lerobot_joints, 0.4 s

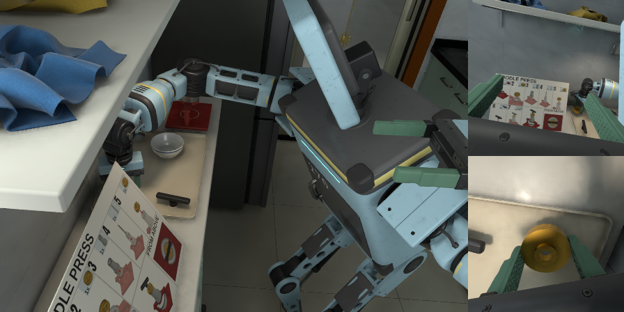R joints 126 36 -103 78 -82 83 -47, 604 -248 45, 0 -1 -100, 100 -5 0, 58. L joints 67 92 46 141 -72 67 44, 275 264 490, 89 -45 -7, -46 -89 -5, 110. Torso joints 384. Base. Camera 662 569 789, -34 -72 -61, -92 38 7
{"right_j1.pos": 126.0, "right_j2.pos": 35.9, "right_j3.pos": -102.8, "right_j4.pos": 77.6, "right_j5.pos": -82.5, "right_j6.pos": 83.5, "right_j7.pos": -46.6, "right_grip.pos": 53, "left_j1.pos": 66.6, "left_j2.pos": 92.2, "left_j3.pos": 46.4, "left_j4.pos": 140.9, "left_j5.pos": -72.5, "left_j6.pos": 67.1, "left_j7.pos": 43.5, "left_grip.pos": 100, "t1.pos": 384.4, "forward.pos": 0.0, "left.pos": 0.0, "turn_left.pos": 0.0}

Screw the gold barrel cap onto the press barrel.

{"right_j1.pos": 131.0, "right_j2.pos": 42.3, "right_j3.pos": -102.0, "right_j4.pos": 90.8, "right_j5.pos": -80.9, "right_j6.pos": 86.6, "right_j7.pos": -66.1, "right_grip.pos": 43, "left_j1.pos": 66.7, "left_j2.pos": 92.2, "left_j3.pos": 46.4, "left_j4.pos": 140.9, "left_j5.pos": -72.5, "left_j6.pos": 67.1, "left_j7.pos": 43.6, "left_grip.pos": 100, "t1.pos": 384.6, "forward.pos": -0.1, "left.pos": -0.2, "turn_left.pos": 0.0}
